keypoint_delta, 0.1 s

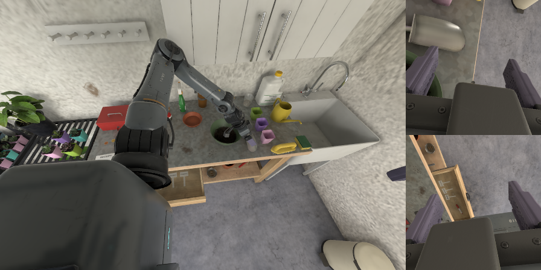R 224 139 -4, 0 100 0, 8 0 -100, 94. L 267 637 430, 61 79 -7, 11 -17 -98, 94. Base. Camera 974, 0 82 57, 100 0 0

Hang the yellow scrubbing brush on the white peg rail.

R500500500 L530524497513493547519480469 B500500500
